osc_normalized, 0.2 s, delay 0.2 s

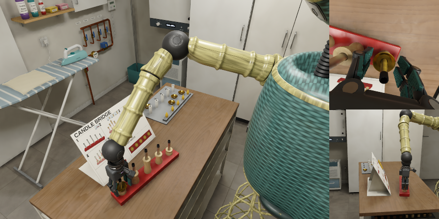R 622 308 79, 0 -1 -100, 22 98 -1, 63. Base. Camera 142 716 947, 42 -69 -60, -86 -51 -1

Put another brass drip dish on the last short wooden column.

[0.002, -0.011, 0.242, 0.000, 0.000, 0.000, -0.12, 0.000, 0.000, 0.000]
